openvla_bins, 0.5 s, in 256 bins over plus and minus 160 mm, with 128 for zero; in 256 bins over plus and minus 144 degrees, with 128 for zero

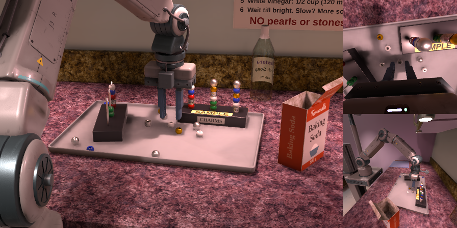R -1 -2 1178, 1 92 39, 97 9 -24, 28. Base. Camera 494, -1 -92 -39

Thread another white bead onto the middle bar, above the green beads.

128 143 134 128 128 128 64 128 128 128
